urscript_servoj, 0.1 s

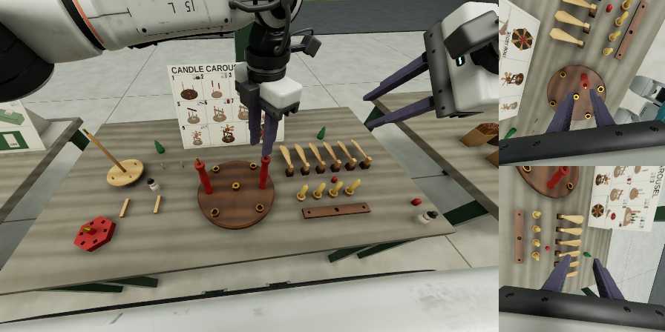R joints 115 79 -83 130 -90 87 -38, 436 -307 293, 55 6 -83, 83 -2 55, 50. L joints 108 1 -93 77 -72 91 17, 434 -65 212, 0 0 -100, -86 -51 0, 36. Torso joints 297. Base. Head -6 52. Camera 145 -8 499, 62 -6 -78, -10 -100 0
servoj([2.0025, 1.3751, -1.4494, 2.2638, -1.5773, 1.5211, -0.6658]) # right
rq_move(156) # right
servoj([1.8850, 0.0096, -1.6155, 1.3502, -1.2584, 1.5951, 0.2982]) # left
rq_move(184) # left
set_torso([0.297])
set_base([0.000, 0.000, 0.0000])
set_head([-0.0982, 0.8997])

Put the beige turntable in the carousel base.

servoj([2.0039, 1.3727, -1.4484, 2.2628, -1.5761, 1.5234, -0.6646]) # right
servoj([1.9095, 0.1421, -1.6133, 1.4289, -1.2441, 1.6244, 0.2486]) # left
rq_move(192) # left
set_base([0.000, 0.000, -0.0004])
